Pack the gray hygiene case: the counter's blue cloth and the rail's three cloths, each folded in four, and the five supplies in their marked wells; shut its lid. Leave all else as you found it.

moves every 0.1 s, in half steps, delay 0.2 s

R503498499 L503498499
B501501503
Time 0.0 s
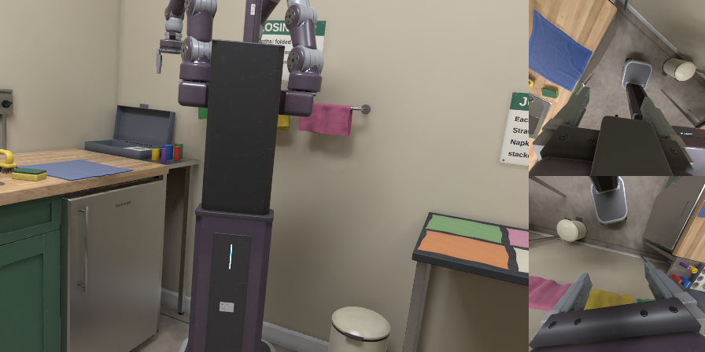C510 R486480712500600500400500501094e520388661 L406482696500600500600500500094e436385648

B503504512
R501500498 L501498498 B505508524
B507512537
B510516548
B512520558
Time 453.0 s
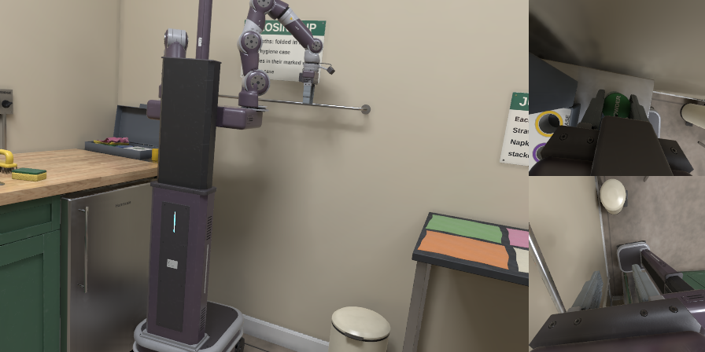C510 R548500709500600500470500405053e491405698 L393574823519589541591500459043e390459771

hold
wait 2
L501484498
L501468498
L499448497
L498434495
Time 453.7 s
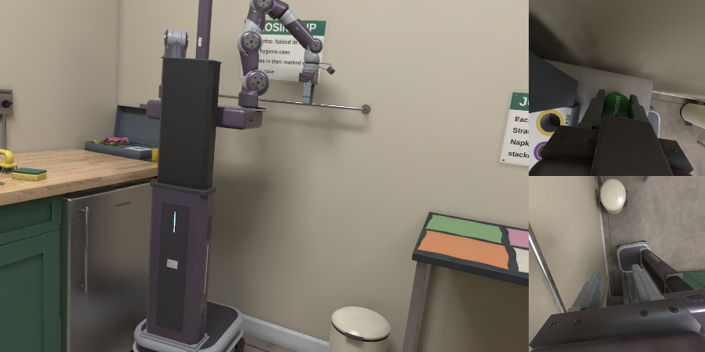C510 R548500709500600500470500405053e491405698 L393571823519589541591500459043e390456771

L496424491
L492424485
L487434477
L481448472
L464466474
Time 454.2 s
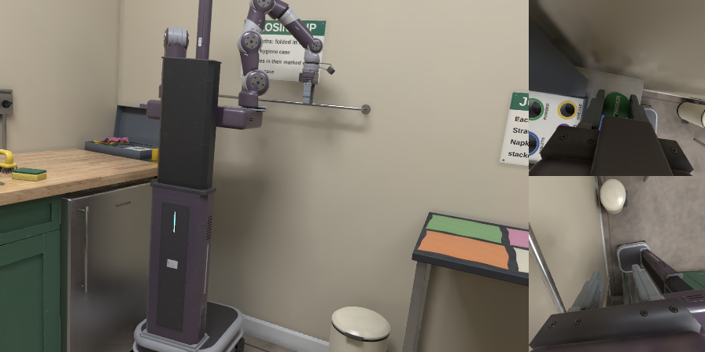C510 R549500709500600500470500405053e491405698 L392553819519589542591500459043e390440765

L448480479
L432490487e456490506
Re500500500 L423496496e448494513
L424500508
L430504513
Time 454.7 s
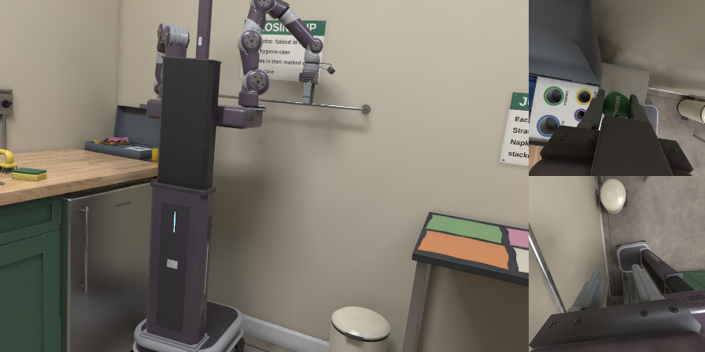C510 R549500709500600500470500405053e492404698 L377548815519589541591500459043e381435763

L430504518
L432510519
L433512521
L434514522
L436516523
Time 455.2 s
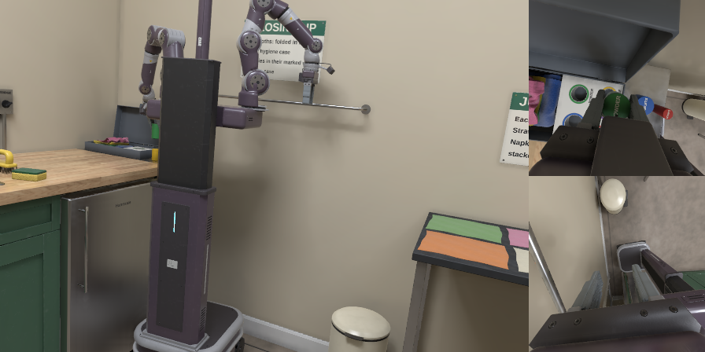C510 R548500709500600500470500405053e491405698 L359550819519589541591499459043e369439768

L439520522
L442526521
L446530522
L457528518502500501500
L470520514
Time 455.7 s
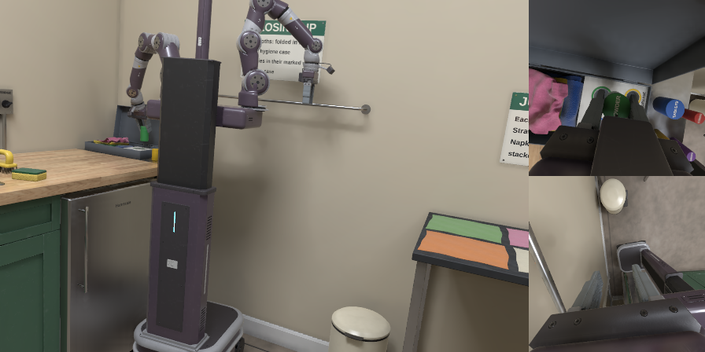C510 R548500709500600500470500405053e491405698 L343557825519589541591499459043e359449772

L486510506
hold
hold
hold
hold
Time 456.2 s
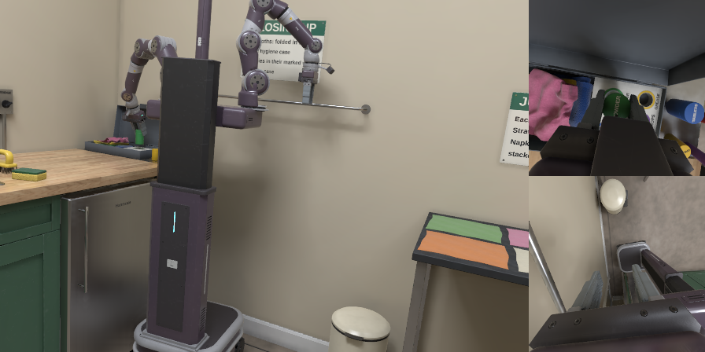C510 R548500709500600500470500405053e491405698 L338560827519589541591500459043e356453773

hold
hold
L503496499
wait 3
L502502496
L502506496
L499512497
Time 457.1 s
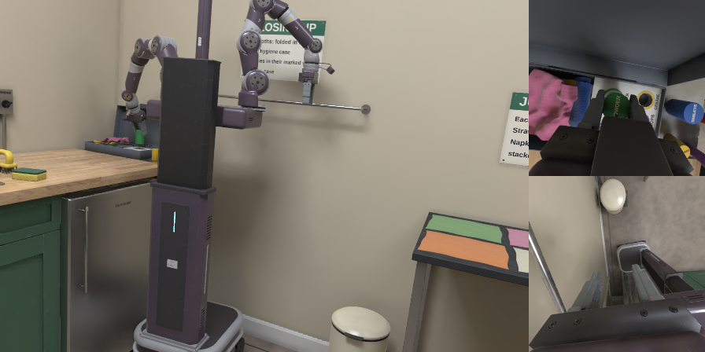C510 R548500709500600500470500405053e491405698 L339560827519589541591500459043e356453773

L498514499
L499512497
L501508498
L501504498
hold
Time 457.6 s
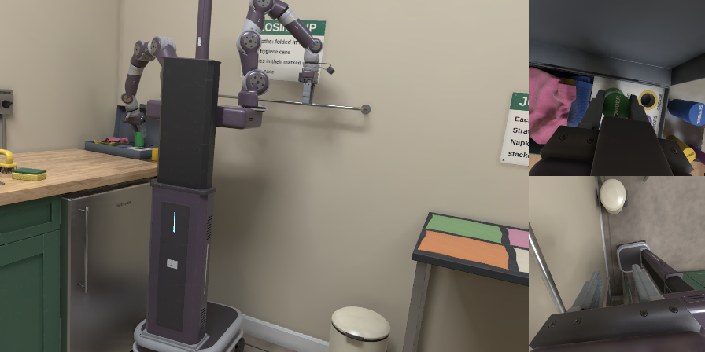C510 R548500709500600500470500405053e491405698 L338563827519589541591500458043e355456774

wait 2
L500498500
L500500500
L500504500
L501506498
L501508498
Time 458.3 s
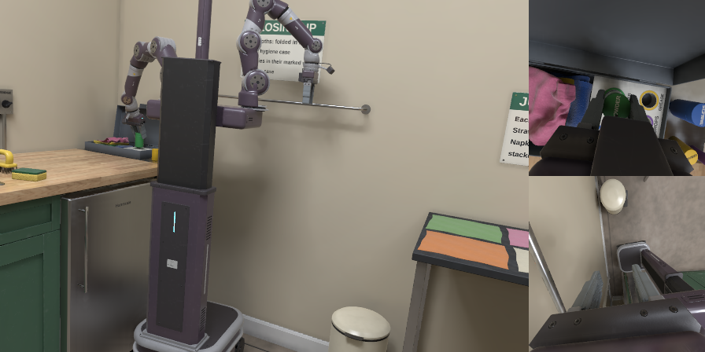C510 R548500709500600500470500405053e491405698 L338564827519589541591500459043e355457774

L501508498
L501506498
L501502498
L501500498
hold
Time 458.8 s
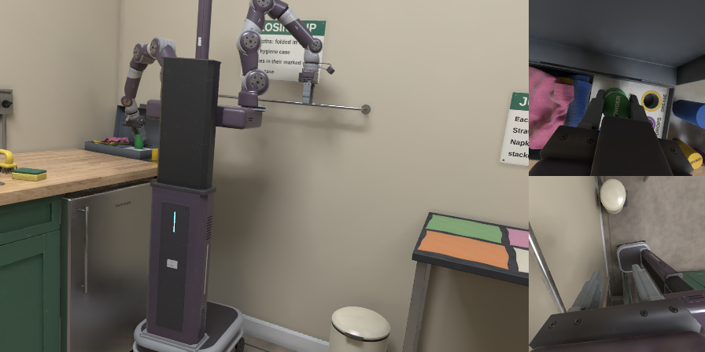C510 R548500709500600500470500405053e491405698 L338567827519589541591500459043e355459775

hold
hold
L503500499
L503504499
L503508499
L501510498
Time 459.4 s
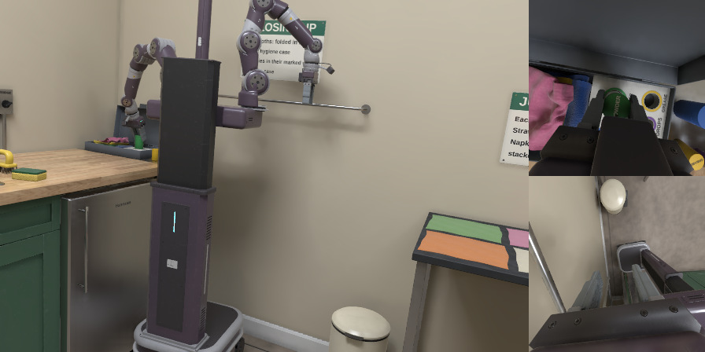C510 R548500709500600500470500405053e491405698 L338568827519589541591500458043e355459775

L502512496
L502514496
L501510498
L501506498
hold
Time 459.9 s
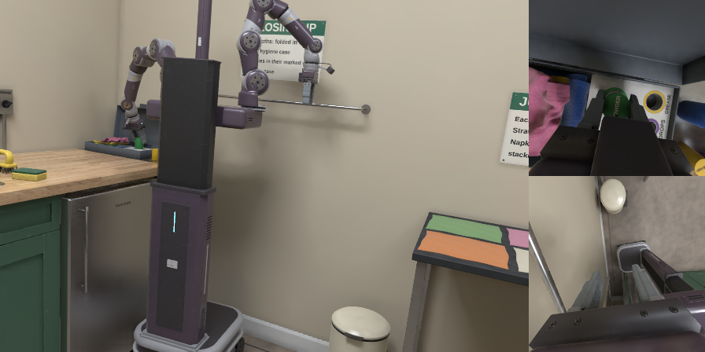C510 R548500709500600500470500405053e491405698 L338571827519589541591500459043e354463775

hold
hold
L503500499
hold
L501500498
hold
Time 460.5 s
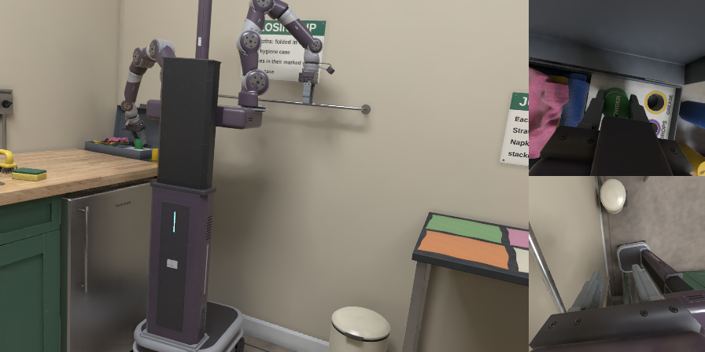C510 R548500709500600500470500405053e491405698 L338572827519589541591500459043e354463775

L501498498
hold
hold
L503500499
hold
L503502499
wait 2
L501502498500500500516
L501500498
hold
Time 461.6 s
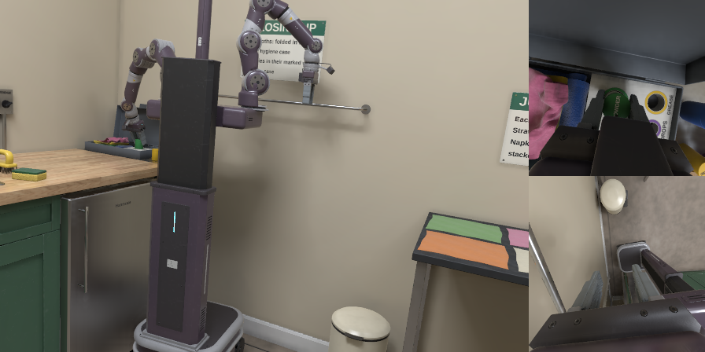C510 R548500709500600500470500405053e491405697 L338573827519589541591500459055e354464775

hold
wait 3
L501480498
L498460495
L498450490
L498452487
